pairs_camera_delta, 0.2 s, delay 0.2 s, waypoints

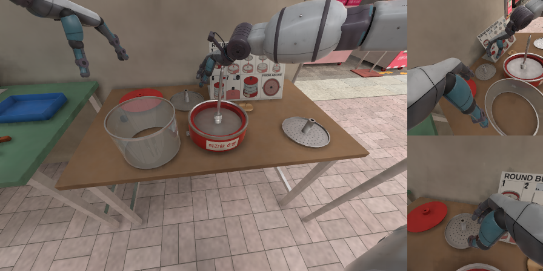R -10 -264 703, -50 63 59, -7 -71 70, 47, tips 21 24 153, 34 91 154, 9 92 154. L -299 -224 451, 16 73 66, -39 66 -64, 119, tips 21 14 152, 30 -130 154, 6 -130 154. Base. Camera 488, 0 -69 -73

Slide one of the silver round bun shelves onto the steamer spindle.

R: position x=-64 y=-19 z=+54 rotation rx=+0.5 ry=-0.7 rz=+0.2 grip=-1 thumb thumb_x=+0 thumb_y=+0 thumb_z=+0 index index_x=+0 index_y=+0 index_z=+0 middle middle_x=+0 middle_y=+0 middle_z=+0 | L: position x=+1 y=+0 z=+0 rotation rx=+0.0 ry=+0.1 rz=-0.1 | base forward=+0 left=+0 turn_left=+0.1
